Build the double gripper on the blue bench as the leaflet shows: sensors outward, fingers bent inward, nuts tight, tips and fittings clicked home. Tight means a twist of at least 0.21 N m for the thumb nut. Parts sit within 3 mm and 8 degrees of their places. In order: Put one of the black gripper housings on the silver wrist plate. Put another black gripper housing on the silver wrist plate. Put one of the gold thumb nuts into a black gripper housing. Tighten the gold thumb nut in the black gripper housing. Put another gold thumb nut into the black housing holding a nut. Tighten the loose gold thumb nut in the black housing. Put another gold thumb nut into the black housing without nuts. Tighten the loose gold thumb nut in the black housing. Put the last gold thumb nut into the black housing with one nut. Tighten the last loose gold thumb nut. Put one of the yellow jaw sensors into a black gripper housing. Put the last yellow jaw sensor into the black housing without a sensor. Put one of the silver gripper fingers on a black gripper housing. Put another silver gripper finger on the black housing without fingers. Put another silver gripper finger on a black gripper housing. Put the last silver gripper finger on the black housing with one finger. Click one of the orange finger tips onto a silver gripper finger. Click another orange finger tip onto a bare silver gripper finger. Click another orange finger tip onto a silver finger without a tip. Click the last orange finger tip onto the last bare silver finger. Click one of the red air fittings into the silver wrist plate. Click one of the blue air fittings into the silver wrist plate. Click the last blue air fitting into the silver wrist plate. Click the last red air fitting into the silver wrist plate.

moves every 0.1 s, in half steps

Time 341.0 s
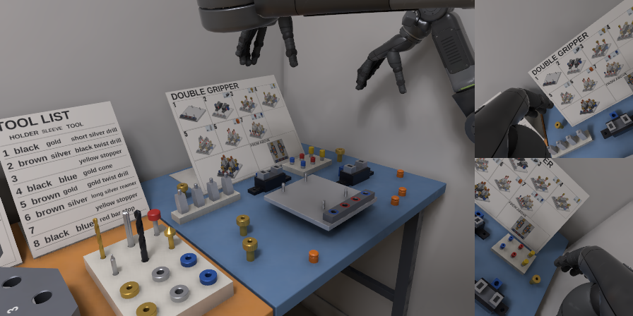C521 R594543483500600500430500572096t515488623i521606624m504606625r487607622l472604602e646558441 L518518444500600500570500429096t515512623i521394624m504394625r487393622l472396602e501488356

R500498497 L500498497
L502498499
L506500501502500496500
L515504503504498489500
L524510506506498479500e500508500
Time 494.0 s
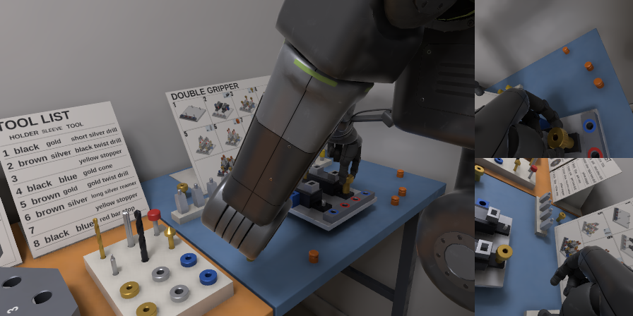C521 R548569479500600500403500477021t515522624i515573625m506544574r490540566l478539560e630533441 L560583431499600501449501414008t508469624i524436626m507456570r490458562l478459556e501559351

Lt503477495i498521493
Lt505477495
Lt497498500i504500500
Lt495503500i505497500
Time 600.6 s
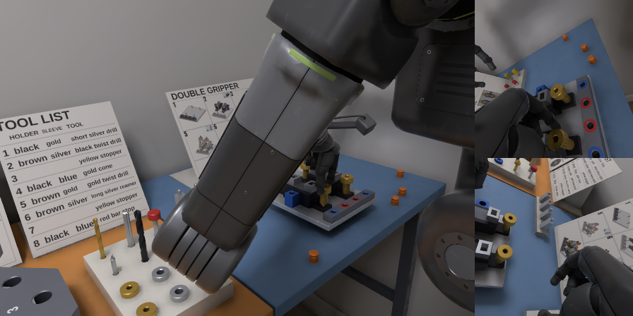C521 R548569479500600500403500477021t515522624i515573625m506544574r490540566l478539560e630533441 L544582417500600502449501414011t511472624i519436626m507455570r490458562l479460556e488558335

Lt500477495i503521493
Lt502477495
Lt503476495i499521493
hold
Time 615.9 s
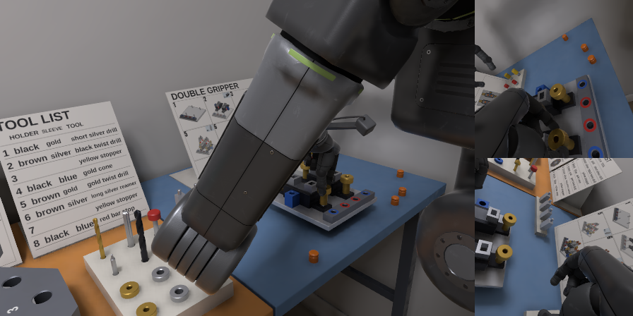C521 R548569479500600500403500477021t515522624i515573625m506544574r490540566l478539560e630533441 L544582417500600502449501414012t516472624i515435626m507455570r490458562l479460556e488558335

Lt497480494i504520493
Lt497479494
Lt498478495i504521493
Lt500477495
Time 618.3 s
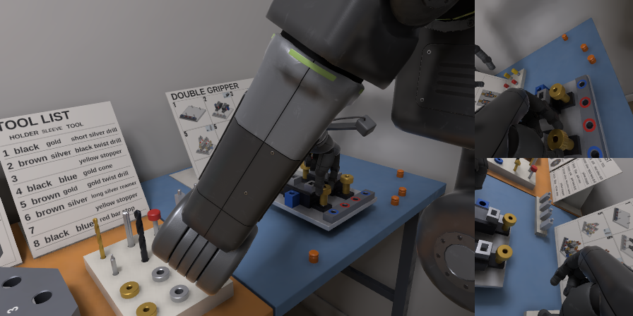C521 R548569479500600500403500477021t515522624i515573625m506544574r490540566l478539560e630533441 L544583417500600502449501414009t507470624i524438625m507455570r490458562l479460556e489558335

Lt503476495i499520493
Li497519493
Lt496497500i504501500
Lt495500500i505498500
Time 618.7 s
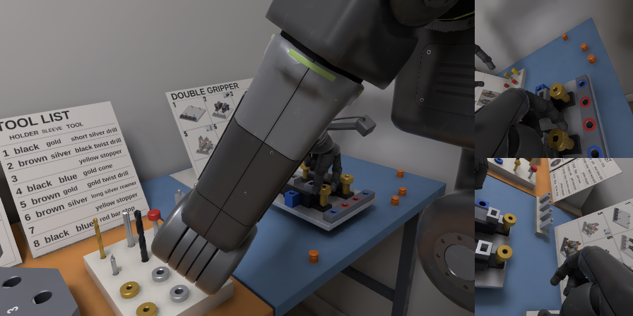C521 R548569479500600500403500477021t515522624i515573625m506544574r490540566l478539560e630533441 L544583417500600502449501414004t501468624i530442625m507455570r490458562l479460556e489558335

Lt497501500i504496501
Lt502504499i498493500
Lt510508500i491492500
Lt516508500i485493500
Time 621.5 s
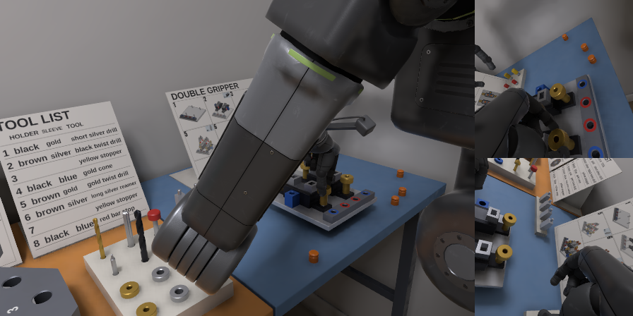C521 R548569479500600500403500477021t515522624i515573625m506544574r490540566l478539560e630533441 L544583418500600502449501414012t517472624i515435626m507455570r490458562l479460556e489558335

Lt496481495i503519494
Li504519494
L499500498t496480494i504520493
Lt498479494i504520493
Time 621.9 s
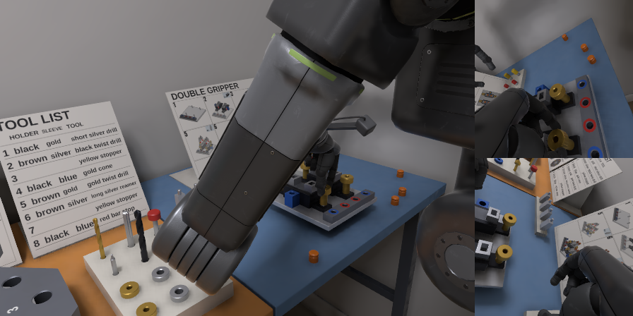C521 R548569479500600500403500477021t515522624i515573625m506544574r490540566l478539560e630533441 L544583417500600502449501414011t512472624i519436626m507455570r490458562l479460556e489558335

Lt499478494
Lt500477495i501520493
Lt501476495i500521493
Lt503476495
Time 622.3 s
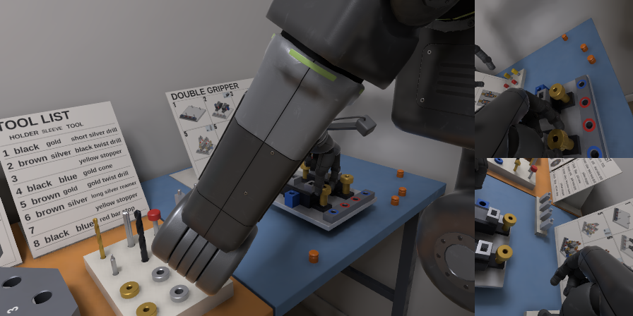C521 R548569479500600500403500477021t515522624i515573625m506544574r490540566l478539560e630533441 L544583417500600502449501414008t506470624i524438626m507455570r490458562l479460556e489558335

hold
Lt496497500i505501500
Lt495500500i507499500
Lt497501500i505497500
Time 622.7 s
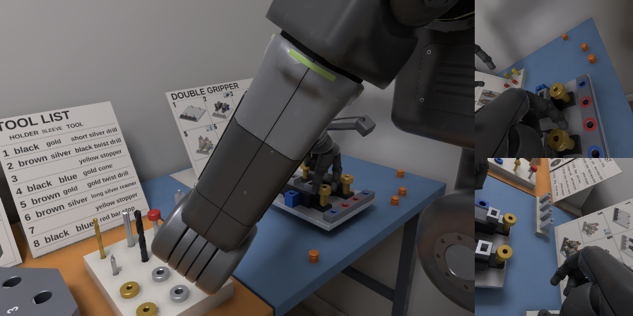C521 R548569479500600500403500477021t515522624i515573625m506544574r490540566l478539560e630533441 L543583418500600502449501414005t499468624i532440626m507455570r490458562l479460556e488558335

Lt503505500i497494500
Lt511508500i489492500
Lt516508500i484493500
Lt514503499i488497500
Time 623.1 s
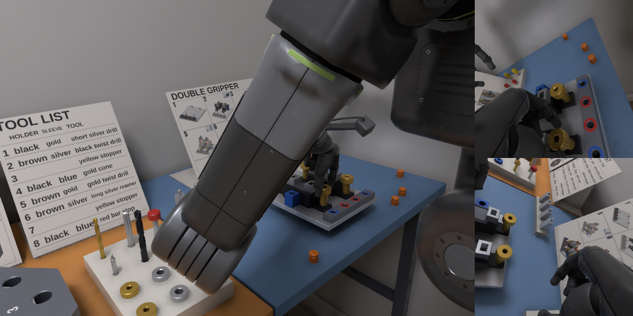C521 R548569479500600500403500477021t515522624i515573625m506544574r490540566l478539560e630533441 L544583418500600502449501414017t512475625i518431626m507455570r490458562l479460556e488558335

Lt508495498i494506499
Lt503485497i500516497
Lt501480495i502521495
Lt497481495i503520494
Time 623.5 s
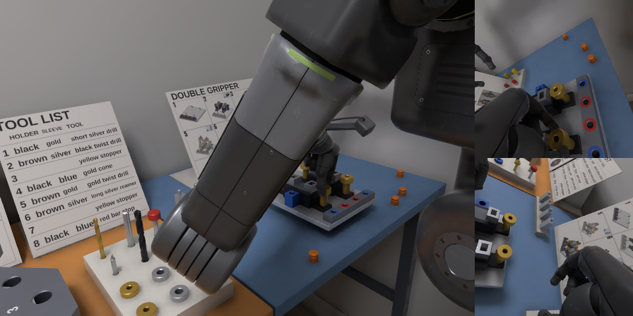C521 R548569479500600500403500477021t515522624i515573625m506544574r490540566l478539560e630533441 L544583418500600502449501414012t516472624i515435626m507455570r490458562l479460556e488558335

hold
Lt497480494i504520493
Li505520493
Lt498478494
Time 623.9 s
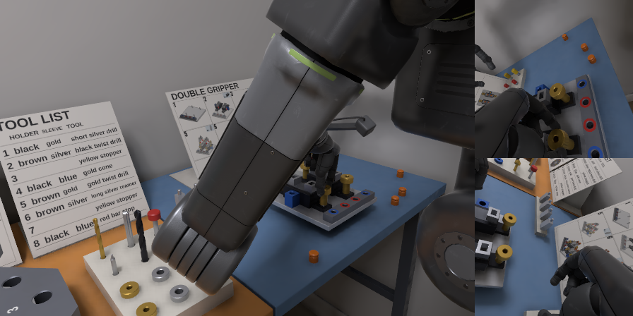C521 R548569479500600500403500477021t515522624i515573625m506544574r490540566l478539560e630533441 L544583418500600502449501414011t511472624i519436626m507455570r490458562l479460556e489558335

Lt499477495i503521493
Lt501476495i502521493
hold
Lt505477495i497520493
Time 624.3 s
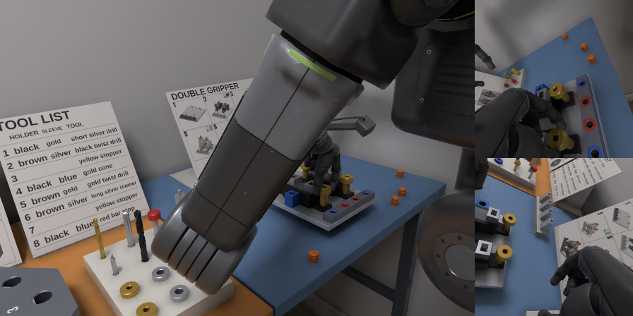C521 R548569479500600500403500477021t515522624i515573625m506544574r490540566l478539560e630533441 L543583417500600501449501414004t503467624i528441625m507455570r490458562l479460556e488558335

Lt497497500i503501500
Lt495500500i504498500
Lt496501500i504497500
Lt501504500i500495500
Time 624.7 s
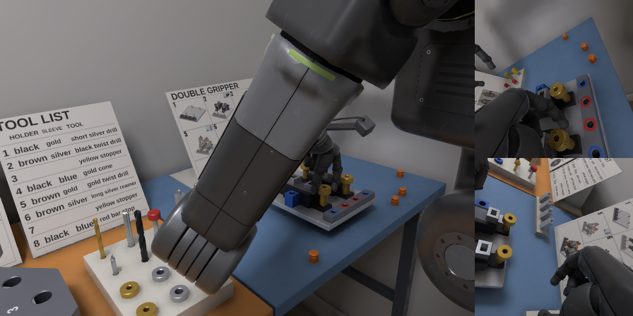C521 R548569479500600500403500477021t515522624i515573625m506544574r490540566l478539560e630533441 L543583418500600502449501414006t498468624i532439626m507455570r490458562l479460556e488558335

Lt508507500i492492500
Lt515508500i486492500
Lt516506500i485495500
Lt510499499i491502499
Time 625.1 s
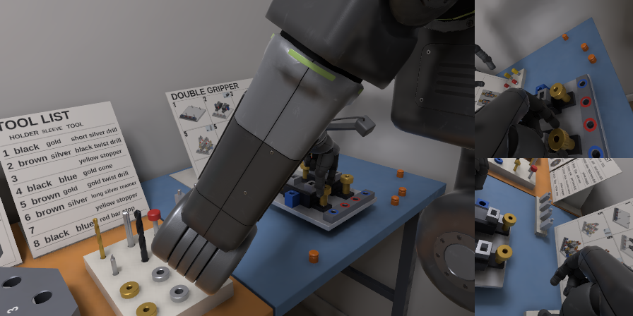C521 R548569479500600500403500477021t515522624i515573625m506544574r490540566l478539560e630533441 L544583418500600502449501414018t515476624i516430626m507455570r490458562l479460556e488558335

Lt505489498i498512498
Lt501481495i502520495
Lt497481495i503520495
Li503520494
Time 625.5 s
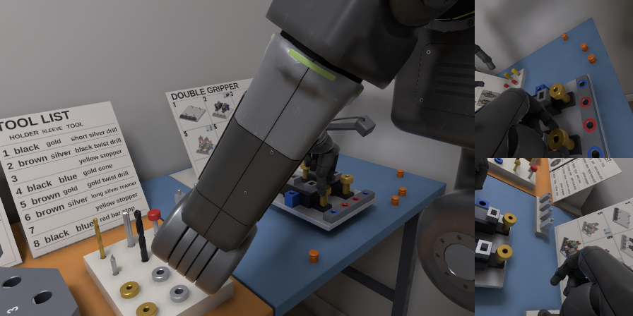C521 R548569479500600500403500477021t515522624i515573625m506544574r490540566l478539560e630533441 L544583418500600502449501414012t516472624i515435625m507455570r490458562l479460556e489558335

Lt497481495i504520494
Lt497480494
Lt498478494i505520493
Lt499477494
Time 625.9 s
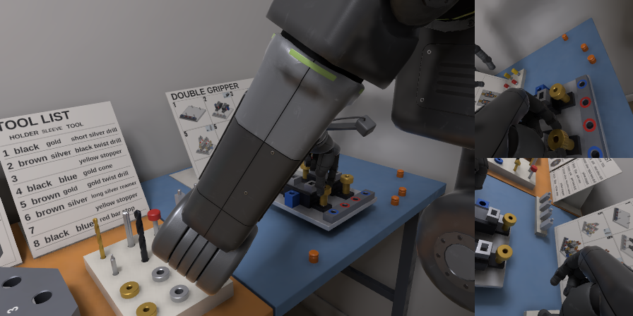C521 R548569479500600500403500477021t515522624i515573625m506544574r490540566l478539560e630533441 L544583417500600502449501414011t510471624i521436626m507455570r490458562l479460556e489558335

Lt500476495i502521493
Lt502476495i499521493
hold
Lt497496500i503502500
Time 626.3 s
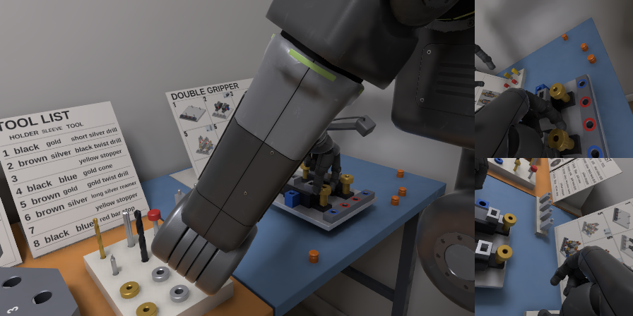C521 R548569479500600500403500477021t515522624i515573625m506544574r490540566l478539560e630533441 L544583417500600502449501414004t502467624i527440626m507455570r490458562l479460556e489558335

Lt496499500i504500500
Lt496501500i505498500
Lt499502500i502497500
Lt505506500i495493500
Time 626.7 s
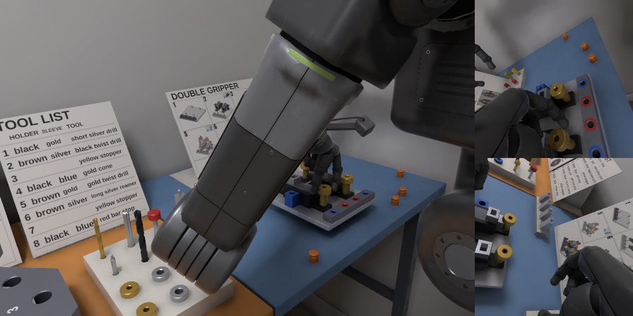C521 R548569479500600500403500477021t515522624i515573625m506544574r490540566l478539560e630533441 L543583418500600502449501414007t499469624i532438626m507455570r490458562l479460556e488558335

Lt513508500i488492500
Lt516507500i484494500
Lt513502499i489499499
Lt507493498i496508498
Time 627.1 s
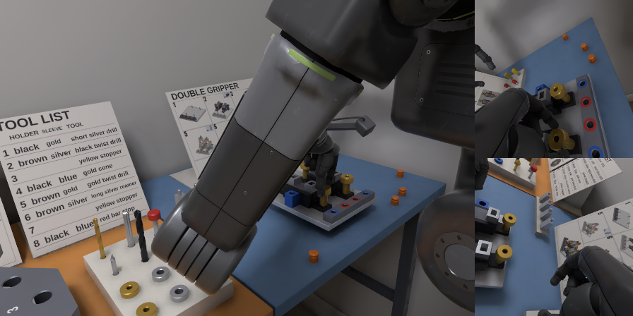C521 R548569479500600500403500477021t515522624i515573625m506544574r490540566l478539560e630533441 L544583418500600502449501414016t516475624i515432625m507455570r490458562l479460556e488558335

Lt502483496i501517496
Lt501479495i503520495
Lt497481495i503519495
Li503519494
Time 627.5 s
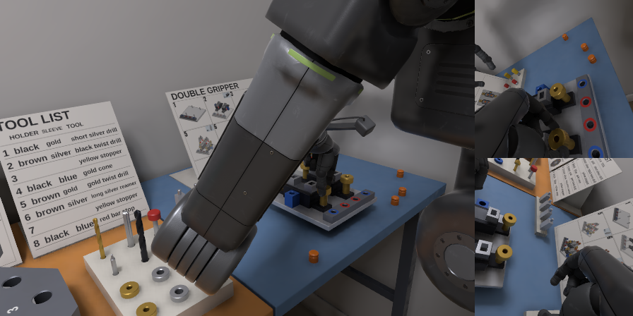C521 R548569479500600500403500477021t515522624i515573625m506544574r490540566l478539560e630533441 L544583418500600502449501414012t516472624i516435626m507455570r490458562l479460556e488558335

Lt496480494i503520493
Lt497479494i504520493
Lt498478494i505521493
Lt499477494
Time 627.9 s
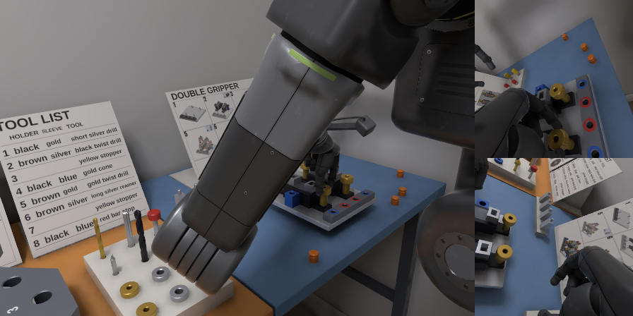C521 R548569479500600500403500477021t515522624i515573625m506544574r490540566l478539560e630533441 L544583417500600502449501414010t508471624i523437625m507455570r490458562l479460556e489558335

Lt502476495i501521493
hold
Lt506477496i495519494
Lt497498500i502499500
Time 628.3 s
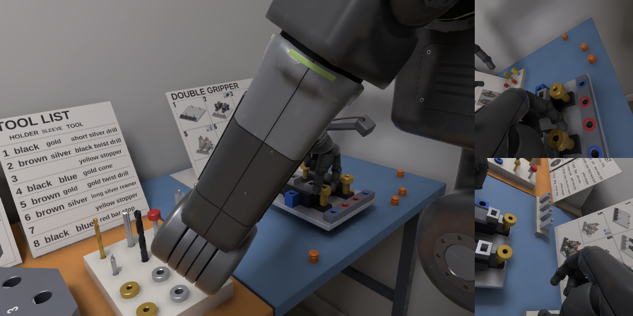C521 R548569479500600500403500477021t515522624i515573625m506544574r490540566l478539560e630533441 L544583417500600501449501414003t502467624i528441626m507455570r490458562l479460556e488558335

Lt495501500i504497500
Lt497502500i505497500
L500500500t502504500i499494500
Lt510507500i491492500
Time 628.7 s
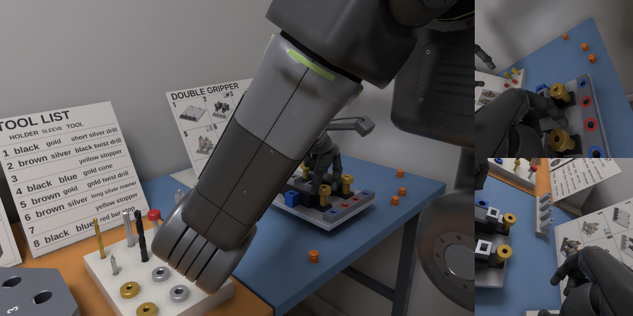C521 R548569479500600500403500477021t515522624i515573625m506544574r490540566l478539560e630533441 L543583418500600502449501414009t500470624i530436625m507455570r490458562l479460556e488558335

Lt516508500i485493500
Lt515505499i486496500
Lt509497499i492504500
Lt504487497i499514497
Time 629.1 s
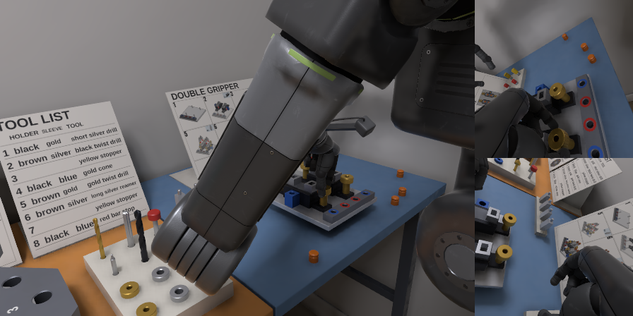C521 R548569479500600500403500477021t515522624i515573625m506544574r490540566l478539560e630533441 L544583418500600502449501414014t517474624i515433626m507455570r490458562l479460556e488558335

Lt501480495i502520495
Lt496481495i503520494
hold
Lt496481495i504520494
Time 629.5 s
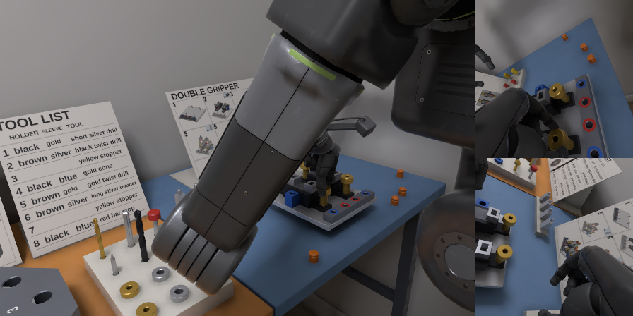C521 R548569479500600500403500477021t515522624i515573625m506544574r490540566l478539560e630533441 L544583417500600502449501414012t514472624i515435625m507455570r490458562l479460556e489558335

Lt498480494i505520493
Lt498479494i505521493
Lt499478495
Lt501477495i501521493
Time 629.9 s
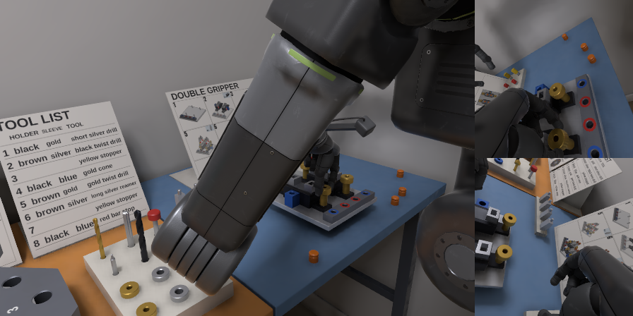C521 R548569479500600500403500477021t515522624i515573625m506544574r490540566l478539560e630533441 L544583417500600502449501414009t507470624i523437626m507455570r490458562l479460556e489558335

Lt503477495i499521493
Lt505477495
Lt497497500i502501500
Lt497500500i503498500
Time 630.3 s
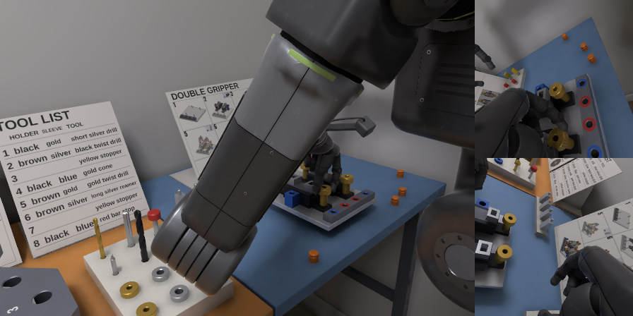C521 R548569479500600500403500477021t515522624i515573625m506544574r490540566l478539560e630533441 L544583417500600502449501414003t501466624i529441625m507455570r490458562l479460556e488558335

Lt496503500i504497500
Lt500504500i501495500
Lt506507500i494493500
Lt514508500i487492500
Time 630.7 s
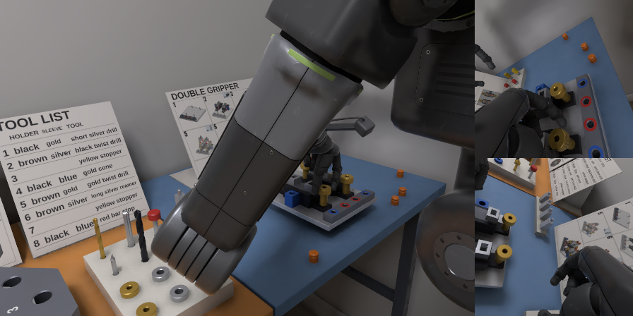C521 R548569479500600500403500477021t515522624i515573625m506544574r490540566l478539560e630533441 L543583418500600502449501414012t503472624i528434625m507455570r490458562l479460556e488558335

Lt516506500i484494500
Lt512501500i490500500
Lt505491498i496510498
Lt502482496i502519496
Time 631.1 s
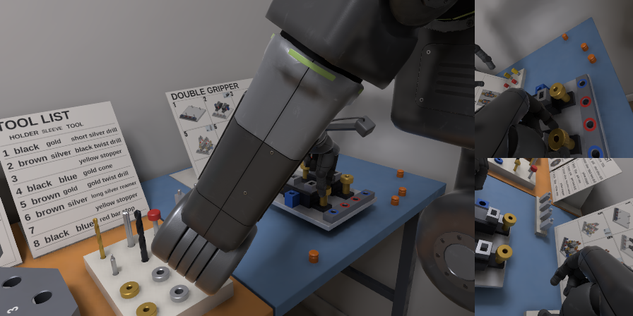C521 R548569479500600500403500477021t515522624i515573625m506544574r490540566l478539560e630533441 L544583418500600502449501414014t517473624i515433625m507455570r490458562l479460556e488558335

Lt501479495i503520495
Lt496481495i503520494
Li503520494
Lt496480494i504520493
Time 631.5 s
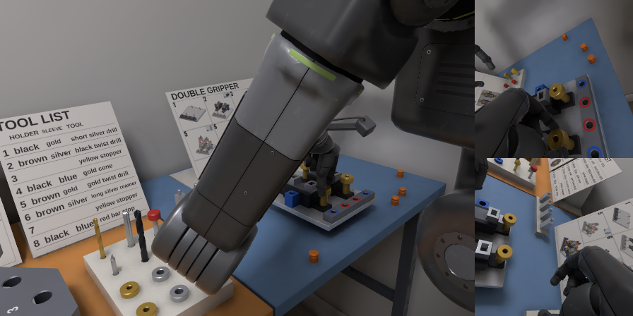C521 R548569479500600500403500477021t515522624i515573625m506544574r490540566l478539560e630533441 L544583417500600502449501414011t514472624i516435626m507455570r490458562l479460556e489558335

Lt498479494i505520493
Lt498478494i504521493
Lt500477495
Lt502476495i500521493
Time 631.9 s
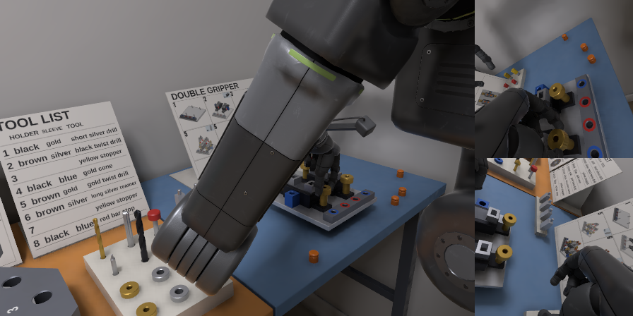C521 R548569479500600500403500477021t515522624i515573625m506544574r490540566l478539560e630533441 L544583417500600502449501414008t506470624i524438626m507455570r490458562l479460556e489558335

hold
Lt506477495i496520493
Lt496499500i502499500
Lt495501500i504497500
